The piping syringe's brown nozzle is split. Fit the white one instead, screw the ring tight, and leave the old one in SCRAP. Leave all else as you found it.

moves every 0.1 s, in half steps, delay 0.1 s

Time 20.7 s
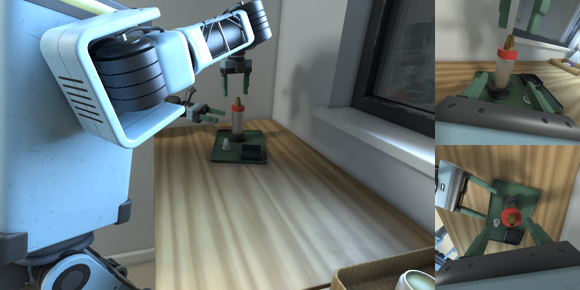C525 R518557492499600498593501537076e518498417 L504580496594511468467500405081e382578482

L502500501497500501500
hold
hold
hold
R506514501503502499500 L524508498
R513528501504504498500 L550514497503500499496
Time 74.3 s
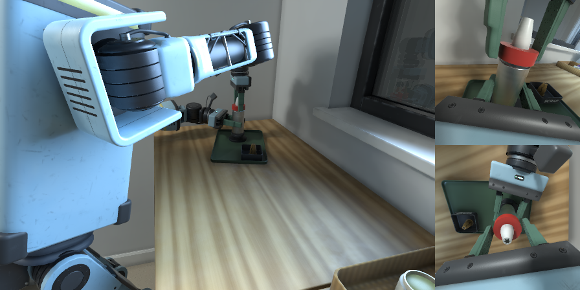C525 R521571493500600500475500597063e522509416 L526585492594510468468500405047e405573475

R499500502498384499500
R499500502498386499500
R500502500500386500500
R500500500499386502500
R503500499498384499500
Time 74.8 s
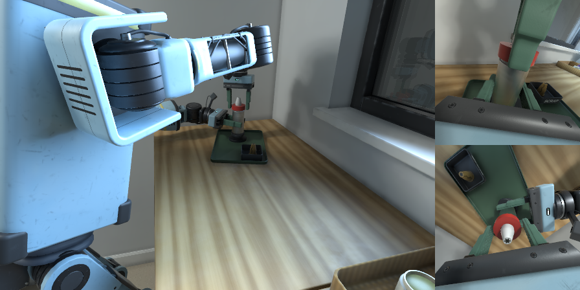C525 R521571493500600500403500525063e522510416 L526585492594510468468500405047e405573475

R500502500498386499500
R500502500500386500500
R500500500500386500500
R500500500498386499500e497496501
R499500502498384499500
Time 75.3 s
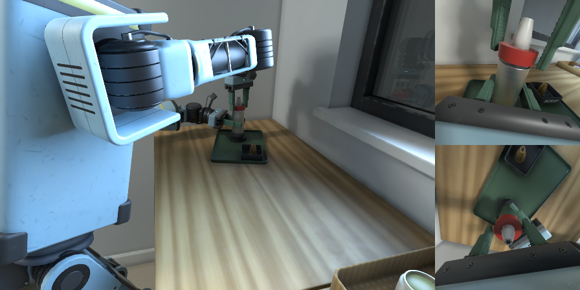C525 R521571492500600500432500427063e523512416 L526585492594510468468500405047e405573475

R501498503500386500500
R500502500497384501500
R501500498498386499500
R500500500498386499500
R500500500498388499500
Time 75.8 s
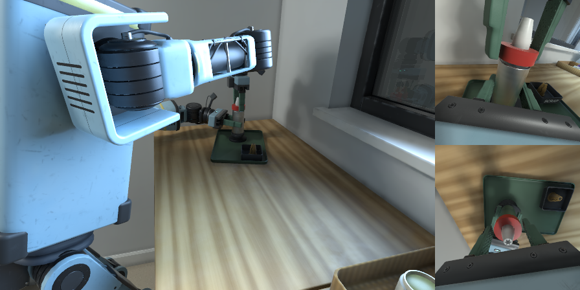C525 R521571493500600500532500405063e522512416 L526585492594510468468500405047e405573475

R500502500497392501500
R500502500499404502500
R500500500500420500500
R500500500500438500500
R500500500500456500477
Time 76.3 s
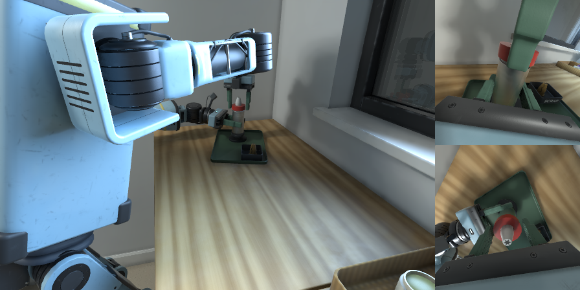C525 R521571493500600500595500469063e522513416 L526585492594510468468500405047e405573475

R502500501500476500500
R502500501
hold
hold
hold
R502500501500534500500
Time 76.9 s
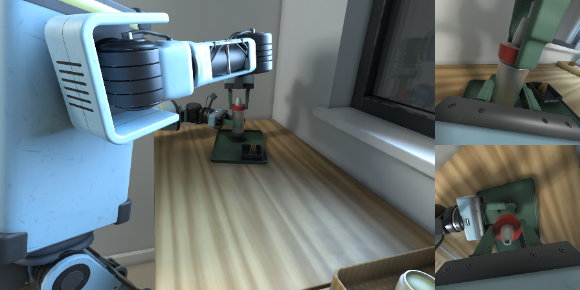C525 R521571493500600500599500490051e522513416 L526585492594510468468500405047e405573475

R502500501500572500500
R502500501501596498500
R502500501501608498500
R502500501502614501500e500490500
R502500501503614499500
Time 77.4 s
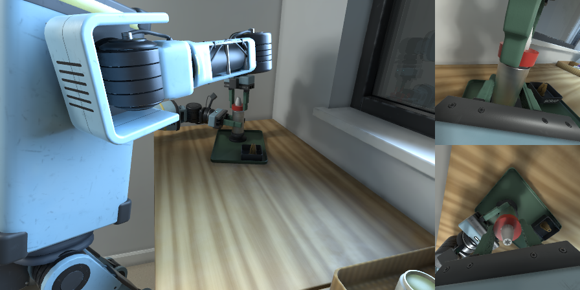C525 R521571492500600500573500431051e522513416 L526585492594510468468500405047e405573475

R502500501501616498500
R502500501501616498500
R502500501503616499500
R502500501503614499500
R502500501503614499500
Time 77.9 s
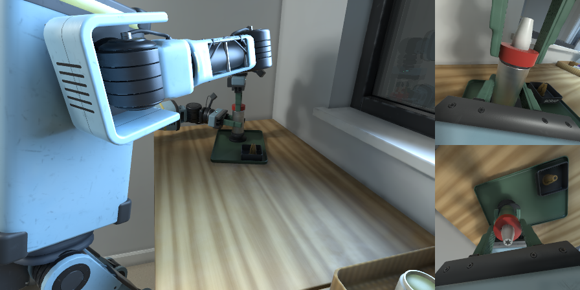C525 R521572492499600499474499403051e522512416 L526585492594510468468500405047e405573475

R502500501503616499500
R502500501501616498500
R502500501502614497500
R502500501502614497500
R502500501502616497500e500488500
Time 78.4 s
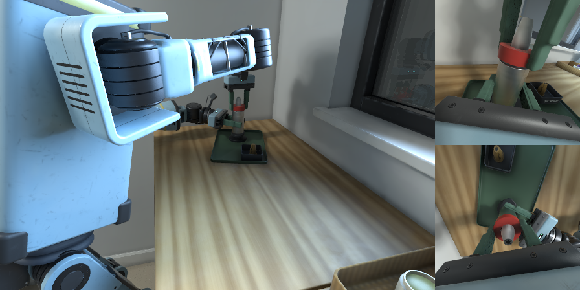C525 R521572492499600499406499466051e522511416 L526585492594510468468500405047e405573475

R502500501502616497500
R502500501502616497500
R502500501501616498500
R502500501501614498500
R502500501501614498500
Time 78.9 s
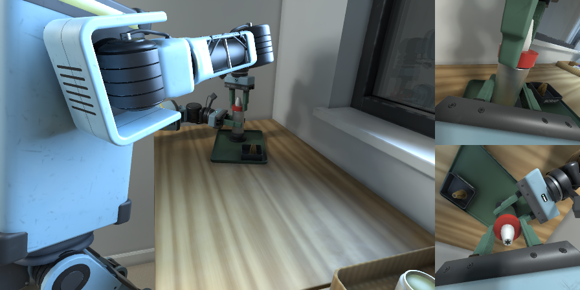C525 R521572492499600500433499574051e522510416 L526585492594510468468500405047e405573475

R502500501501616498500
R502500501501614498500
R502500501501614498500e496488502
R502500501501612498500
R502500501501608498500
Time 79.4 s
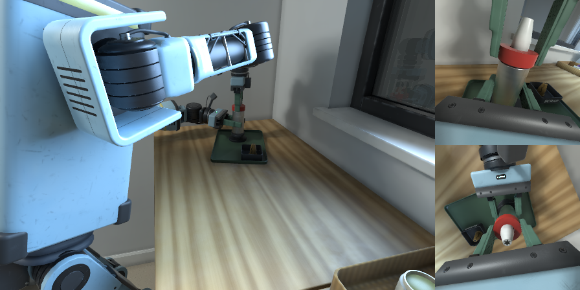C525 R521572493499600500533500595051e521508416 L526585492594510468468500405047e405573475

R502500501501596498500
R502500501501580498500
R502500501501562498500
R502500501501544498512
R502500501501522498500
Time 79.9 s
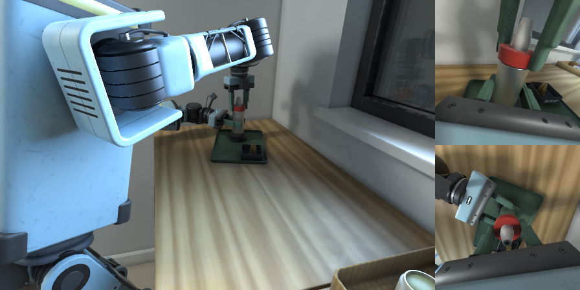C525 R521572493500600500591501541051e521507417 L526585492594510468468500405047e405573475

R502500501501508498500
hold
R500500500500494500500
R500500500500468500500
R500502500500438500500
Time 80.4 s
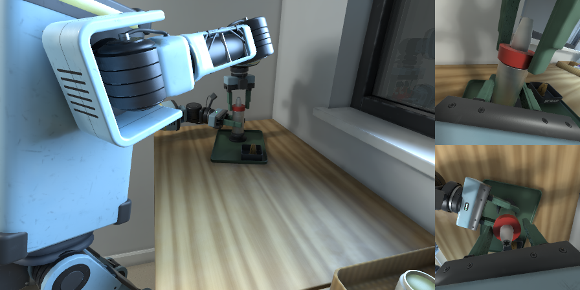C525 R521572493500600500595500532063e521507417 L526585492594510468468500405047e405573475

R500502500498412499500
R501500498498398499500
R500500500498392499500
R500500500499390502500
R500500500499390502500
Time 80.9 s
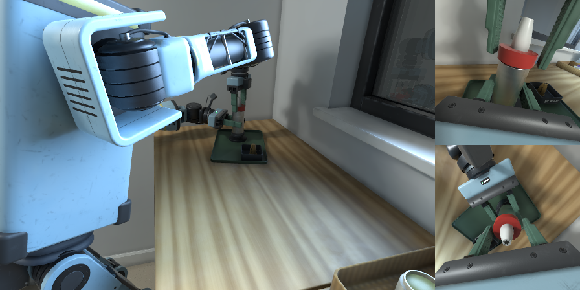C525 R521572493500600500543500590063e521508416 L526585492594510468468500405047e405573475

R500500500498390499500
R500500500498390499500
R499500502500392500500
R502500501500394500500
R500500500500398500500
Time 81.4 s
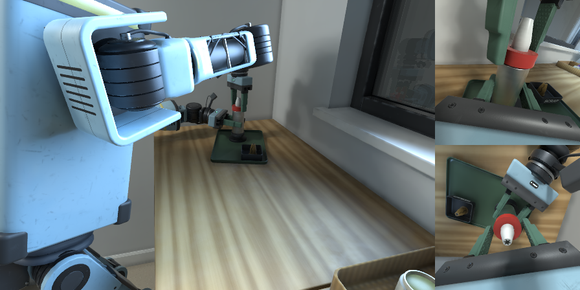C525 R521572493500600500446500584063e522510416 L526585492594510468468500405047e405573475

R500500500500412500500
R500502500500426500500e500496500
R500502500498444499500
R500498500500460500477
R500500500500478500500
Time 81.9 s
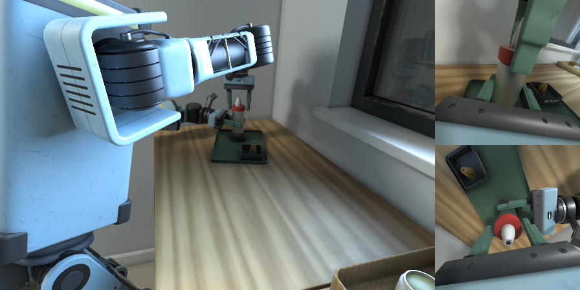C525 R521572493500600500403500523063e522510416 L526585492594510468468500405047e405573475

hold
hold
R502502501500508500500
R502502501500536500500
R502502501500568500500
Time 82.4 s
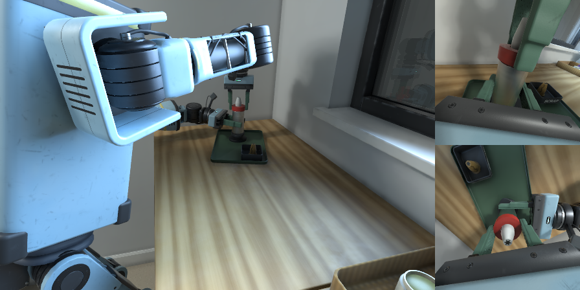C525 R521572493500600500401500514053e522510416 L526585492594510468468500405047e405573475

R502502501500596500500
R502502501502612501500
R502502501503614499500
R502502501503612499500
R502502501502602501500
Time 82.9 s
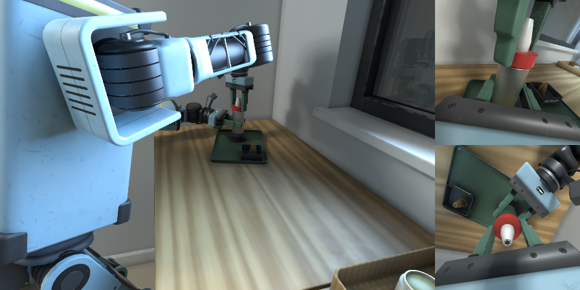C525 R521572492500600500439500579053e521510416 L526585492594510468468500405047e405573475

R502502501502590501500
R502502501502576501500
R502500501503564499500
R502500501503552499500
R502500501502540501500
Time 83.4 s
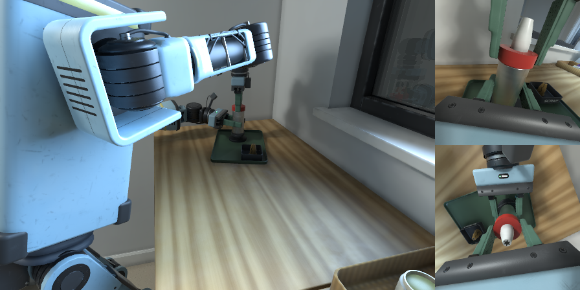C525 R521572492500600499523501597053e521509417 L526585492594510467467500406047e405573475

R499500502502524501500
hold
L502502501500496500500
hold
hold
R501500503500504500517 L502502501500496500519
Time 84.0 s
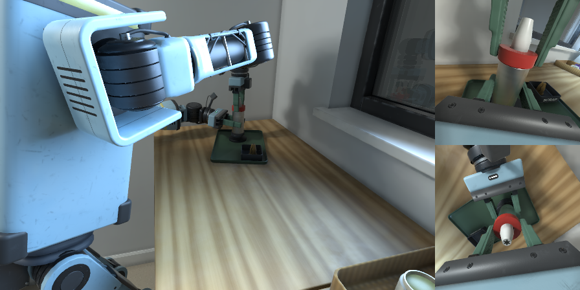C525 R521572492500600499539501592052e521509416 L526585492593510466466500406047e405572475

hold
hold
hold
R500496500501502498503 L499498502500498500506
R500472500 L482498508e477506512
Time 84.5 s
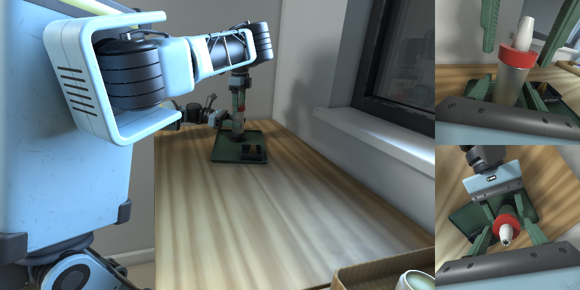C525 R521572493500600499540501592069e521509417 L526585492594510467467500406066e405573475

R500444500500500500504 L462494513500500500508e457514519
R499420502e492454498 L442488520e440518523
R497412501500500500503 L434480522e433516524
R497418501 L434470522e432508525
R500438500 L440466521
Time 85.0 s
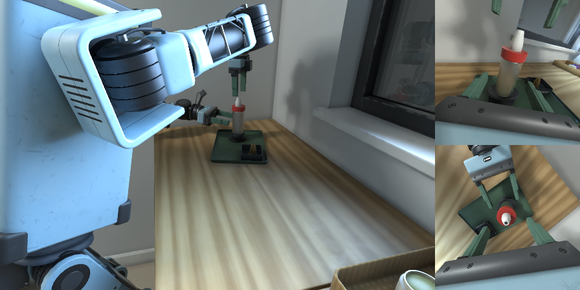C525 R521554493500600500540500591079e520500416 L513582496594511468468500405080e393576480

R500462500 L451470518
R500484500 L462476513
L478484506
L492492502
L499498502
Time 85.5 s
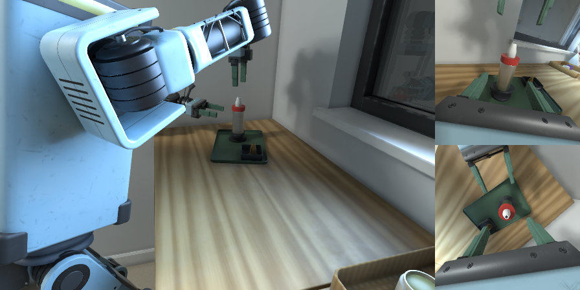C525 R521547493500600500540500591079e518496416 L503575500594511468468500405080e381576485

hold
R500500500
hold
hold
hold
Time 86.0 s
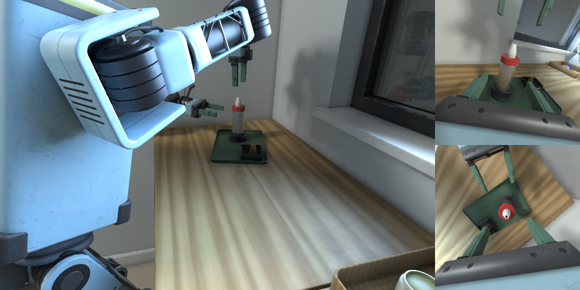C525 R521547493500600500540500591079e518496416 L502575500594511468468500405080e381576485

hold
hold
hold
hold
hold
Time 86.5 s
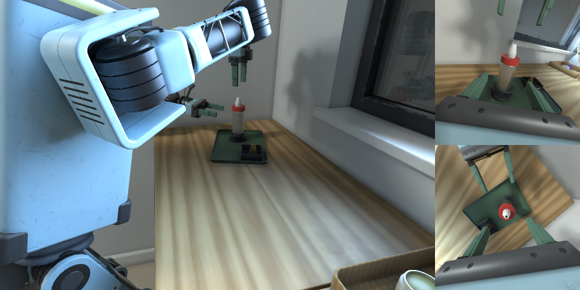C525 R521547493500600500540500591079e518496416 L502575500594511468468500405080e381576485

done
